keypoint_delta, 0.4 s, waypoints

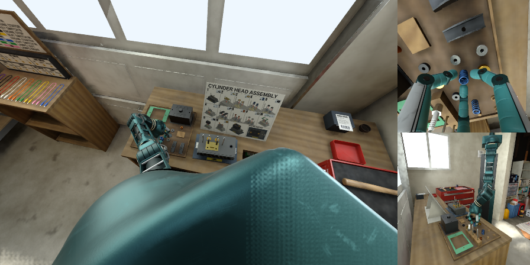R -230 816 410, 0 100 0, -89 0 -46, 30, tips 0 -23 153, 20 12 153, -20 11 153. Base. Head -39 61. Camera 1714, 0 88 48, 100 0 0

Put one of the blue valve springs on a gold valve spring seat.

R500500502489500492511500504t500507500i493496500m506496500 B500500500
